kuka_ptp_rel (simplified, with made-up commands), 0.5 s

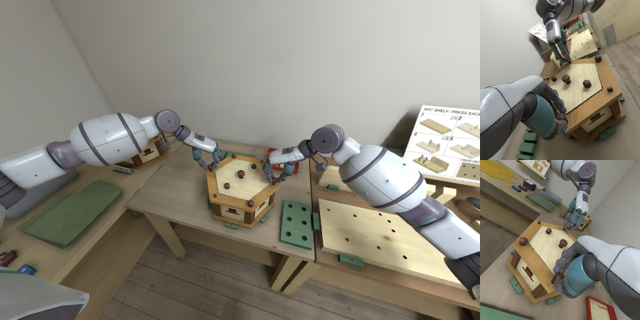R joints 63 40 -52 110 80 -71 -23, 606 -34 190, 1 5 -100, 19 98 5, 13, tips 21 42 153, 34 75 155, 8 75 154. L joints 71 65 -64 106 100 -58 -38, 624 258 190, 2 -5 -100, -35 93 -5, 14, tips 22 -40 153, 34 -73 154, 9 -74 154. Torso joints 546. Base. Head 12 41. Camera 140 17 682, 73 15 -66, 21 -98 0

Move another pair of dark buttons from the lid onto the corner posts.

R: PTP_REL {A1 -0.79, A2 0.13, A3 -0.18, A4 -0.02, A5 -0.47, A6 0.59, A7 -0.42}
R: GRIP(0.0)
L: PTP_REL {A1 -0.74, A2 -0.01, A3 -0.16, A4 -0.01, A5 -0.34, A6 0.68, A7 -0.32}
L: GRIP(0.0)
